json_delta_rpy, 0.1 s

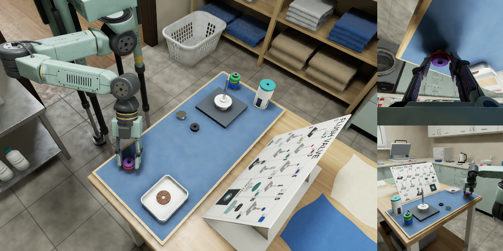R 649 -238 49, 37 -33 -87, 66 75 0, 44. Base. Camera 1074 -384 804, -44 41 -80, 64 77 5

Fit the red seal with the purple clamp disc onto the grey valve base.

{"arm": {"position": {"x": 0.2, "y": 10.5, "z": 13.4}, "rotation": {"roll": 0.1, "pitch": -0.1, "yaw": 2.1}, "grip": 0.29}}
